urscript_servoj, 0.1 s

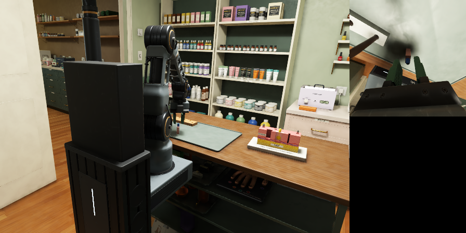R joints -17 5 127 2 47 -25, 381 125 76, 0 1 -100, 66 -75 -1, 30. Torso joints 430. Base. Camera -559 -492 432, 79 54 -28, 57 -82 3
servoj([-0.3020, 0.0884, 2.2210, 0.0355, 0.8272, -0.4417])
rq_move(174)
set_torso([0.430])
set_base([0.000, 0.000, 0.0000])

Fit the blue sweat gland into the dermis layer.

servoj([-0.3020, 0.1164, 2.2342, 0.0371, 0.7851, -0.4437])
